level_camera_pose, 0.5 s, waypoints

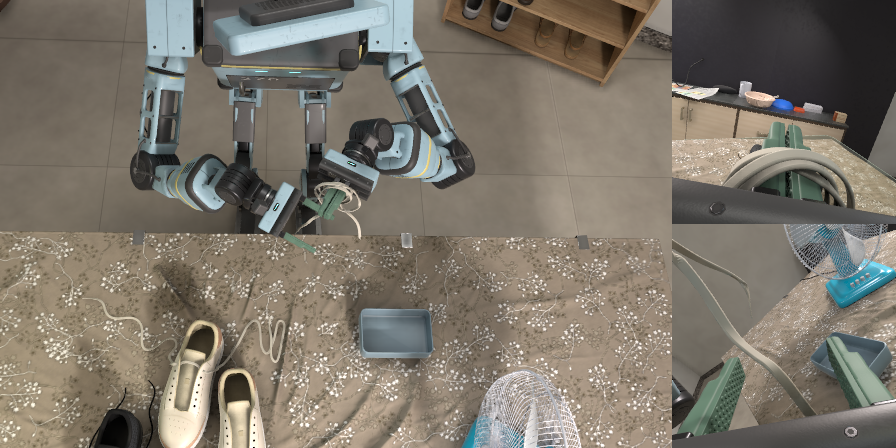R 76 1416 669, 88 16 -44, -46 37 -81, 70. L 77 1236 630, -45 -9 -89, -89 1 45, 2. Camera 1694, 7 90 44, 100 -8 0
R519854417588516456454537419070 L519809407455491411411501545002

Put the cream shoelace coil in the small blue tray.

R512848418585532458448535422047 L520809407455491411411501545006
